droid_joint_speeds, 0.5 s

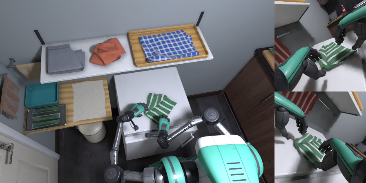R joints 96 -14 -107 96 38 -115 132, 417 138 70, 43 -9 -90, 82 -39 43, 42, tips 15 18 125, 21 76 125, 4 75 126, -13 76 122, -28 78 109. L joints 34 71 -32 102 124 -47 -56, 505 235 74, 15 -41 -90, -51 75 -42, 42, tips 15 -19 124, 21 -75 125, 4 -75 125, -12 -76 122, -27 -78 109. Torso joints 235. Base. Camera 19 432 1360, 45 -13 -88, -19 -98 4

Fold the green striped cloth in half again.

[0.11, 0.63, 0.20, 0.58, -0.02, 0.36, -0.35, 0.56, 0.000, 0.000, 0.000, 0.000, 0.000, 0.000, 0.000, 0.000, 0.000, 0.000, 0.000, 0.000, 0.000, 0.000, 0.000, 0.26, 0.23, -0.21, 0.42, -0.78, 0.27, 1.27, 0.56, 0.000, 0.000, 0.000, 0.000, 0.000, 0.000, 0.000, 0.000, 0.000, 0.000, 0.000, 0.000, 0.000, 0.000, 0.000, 0.000, 0.000, 0.000, 0.000]
